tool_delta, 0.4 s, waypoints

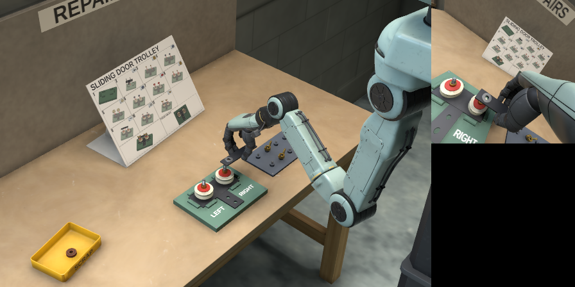R 87 1271 1578, -5 100 -1, -73 -3 68, 25, tips 19 33 148, 31 77 150, 8 77 149, -14 52 67. Base. Camera 1390, 1 62 79, 100 -1 0

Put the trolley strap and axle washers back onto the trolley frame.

R586510499500496499485t501512497i499494499m500495498r500500500 B500500500
